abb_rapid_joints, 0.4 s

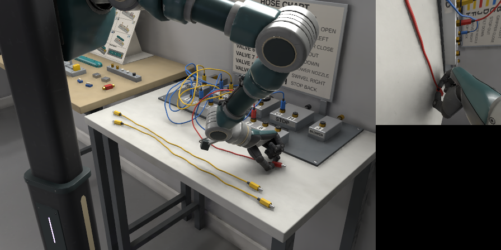R joints -8 79 -64 116 -24 -77 85, 241 -467 1, -8 -69 -72, 99 -13 1, 1, tips 17 35 106, 18 60 107, 6 44 68, -10 40 60, -21 40 55. Torso joints 839. Base. Camera -656 -643 600, 79 39 -46, 43 -90 -2
MoveAbsJ [-8.2,79.3,-64.1,115.6,-23.7,-76.7,85.3], vmax, fine, tool0;
g_MoveTo 1.4;
Set_thumb [16.7,35.1,105.9];
Set_index [18.5,59.5,106.9];
Set_middle [6.5,43.5,68.1];
Set_ring [-9.8,40.2,60.5];
Set_little [-20.9,39.9,54.6];
Set_torso [839.4];
Set_base [0.0,0.0,0.0];

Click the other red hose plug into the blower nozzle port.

MoveAbsJ [-8.4,83.3,-63.6,120.1,-21.7,-77.7,85.1], vmax, fine, tool0;
g_MoveTo 0.0;
Set_thumb [19.7,50.4,96.0];
Set_index [21.5,43.6,98.5];
Set_middle [6.5,43.6,64.1];
Set_ring [-9.8,41.3,56.4];
Set_little [-21.2,40.7,51.9];
Set_base [-0.1,0.0,0.0];
